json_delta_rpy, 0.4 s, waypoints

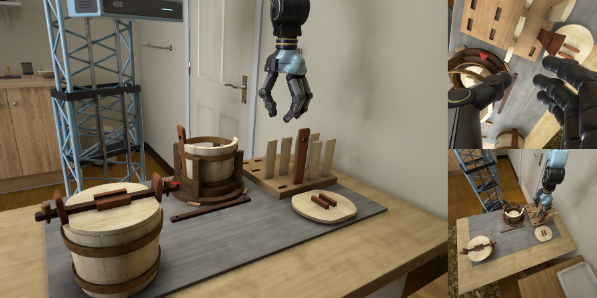R 688 133 269, 1 0 -100, 100 0 1, 30, tips 0 -27 176, 30 37 178, 0 26 178, -30 36 178. Base. Camera 1130 -682 471, -59 73 -34, 77 63 3

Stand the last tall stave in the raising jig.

{"arm": {"position": {"x": 57.7, "y": 41.8, "z": -14.8}, "rotation": {"roll": 0.1, "pitch": -2.3, "yaw": -17.9}, "thumb": {"thumb_x": 0.0, "thumb_y": 0.1, "thumb_z": 0.1}, "index": {"index_x": 0.0, "index_y": 0.3, "index_z": 0.7}, "middle": {"middle_x": 0.0, "middle_y": 0.4, "middle_z": 0.1}, "ring": {"ring_x": 0.0, "ring_y": 0.9, "ring_z": -0.3}}, "base": {"forward": -0.1, "left": -0.2, "turn_left": 0.0}}
